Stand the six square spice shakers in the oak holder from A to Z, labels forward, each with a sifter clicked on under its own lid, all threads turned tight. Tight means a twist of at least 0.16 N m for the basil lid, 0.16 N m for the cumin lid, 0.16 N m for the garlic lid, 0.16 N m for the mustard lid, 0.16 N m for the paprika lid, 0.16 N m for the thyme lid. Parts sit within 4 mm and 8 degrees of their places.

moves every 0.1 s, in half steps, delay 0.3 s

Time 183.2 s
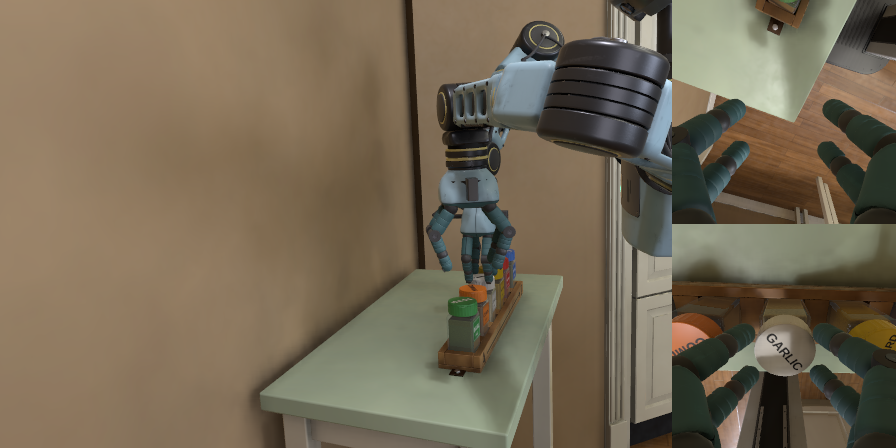C509 R567572522500600501525499597049t519467631i519532631m481532631r481468631e611468563 L546551456500600500600500492055t519536631i519464631m481464631r481536631e561498381

R574430499499374498500e558508562
R570438499499386498500e551512552
R554456499501418497500
R534472500501450497500
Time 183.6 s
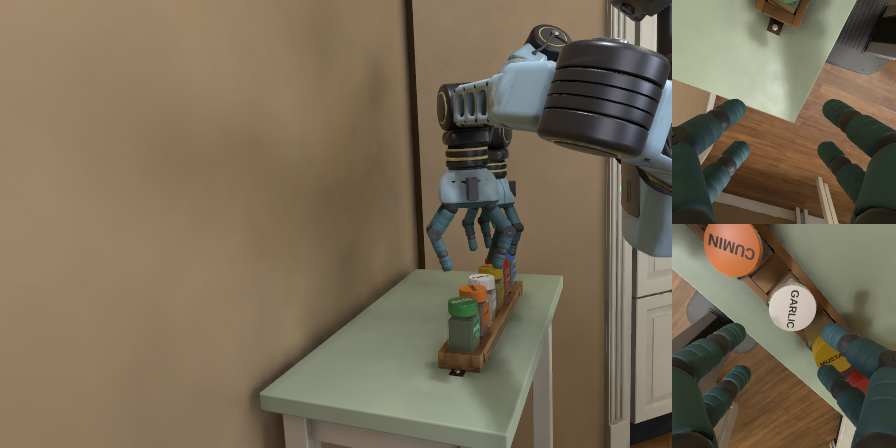C509 R575558522499600500447499585055t519465631i519535631m481535631r481465631e621468575 L546551456500600500600500492055t519536631i519464631m481464631r481536631e561498381

R518488500501476497500
hold
hold
hold
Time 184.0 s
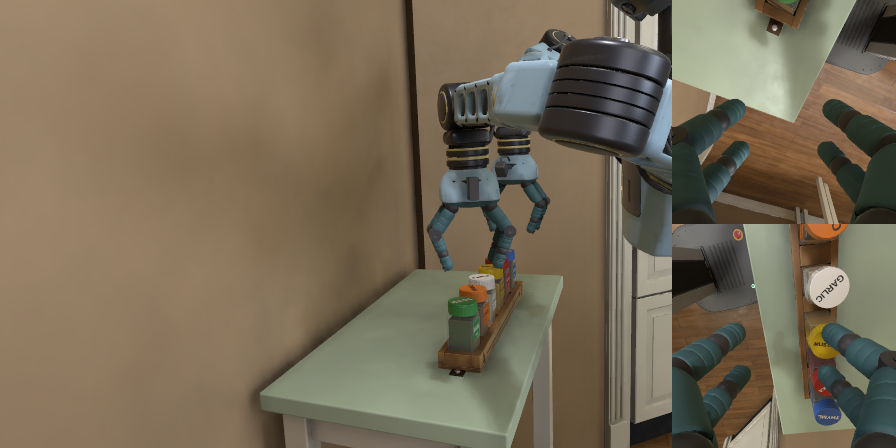C509 R584551522499600500413499550055t519465631i519535631m481535631r481465631e627470580 L547550456500600500600500492055t519536631i519464631m481464631r481536631e561498381

hold
hold
hold
hold
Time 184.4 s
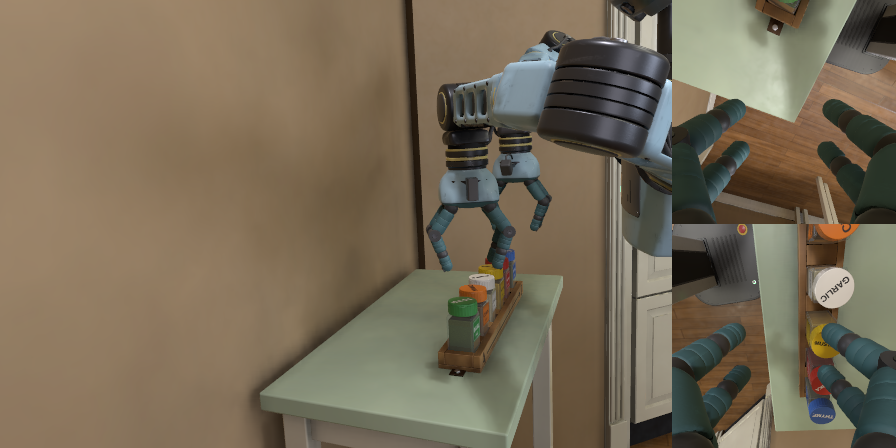C509 R584551521500600500412500548055t519465631i519535631m481535631r481465631e626470580 L546551456500600500600500492055t519536631i519464631m481464631r481536631e561498381

hold
hold
R502498499
hold
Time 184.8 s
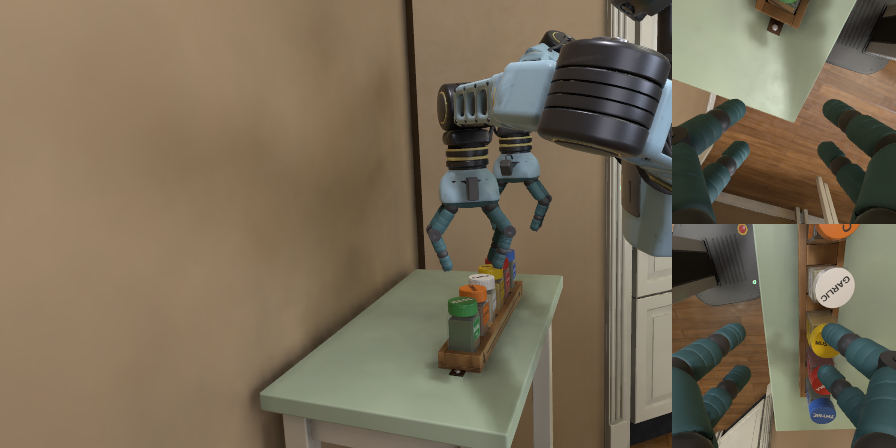C509 R584551521500600500412500548055t519465631i519535631m481535631r481465631e626470580 L546551456500600500600500492055t519536631i519464631m481464631r481536631e561498381

hold
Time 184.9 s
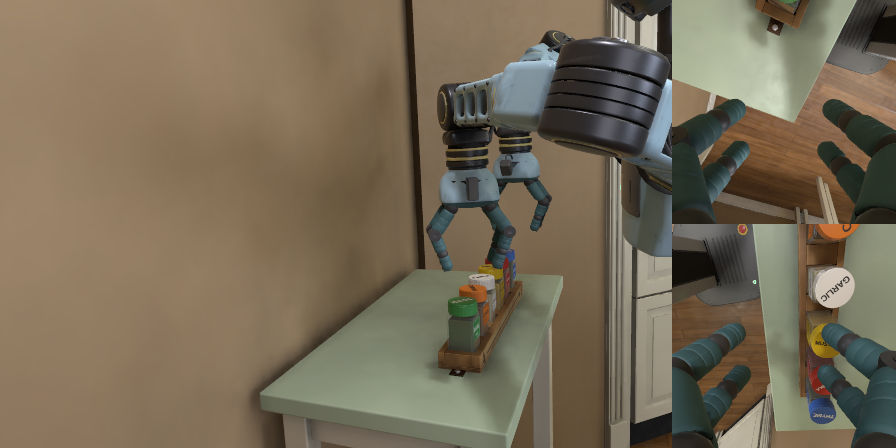C509 R584551521500600500412500548055t519465631i519535631m481535631r481465631e626470580 L546551456500600500600500492055t519536631i519464631m481464631r481536631e561498381

hold
hold
hold
hold
R503500501
done
